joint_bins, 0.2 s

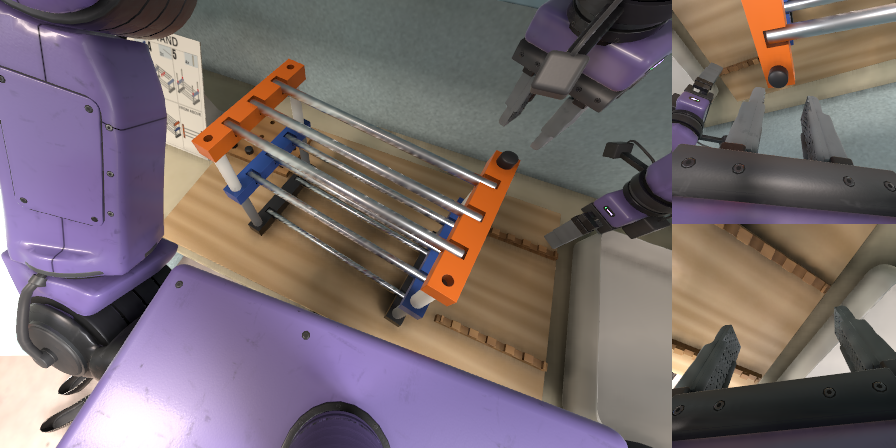R joints 131 70 49 111 70 100 -32, 461 -342 174, 0 0 -100, 59 -80 0, 94. L joints 144 -1 71 76 -10 -97 63, 424 -115 398, 15 -10 -98, 57 82 0, 38. Torso joints 738. Base. Head 20 64. Camera 108 20 633, 41 15 -90, 34 -94 0

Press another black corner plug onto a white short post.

128 128 128 128 128 128 128 255 132 153 130 145 123 124 124 102 128 128 128 128 128 128
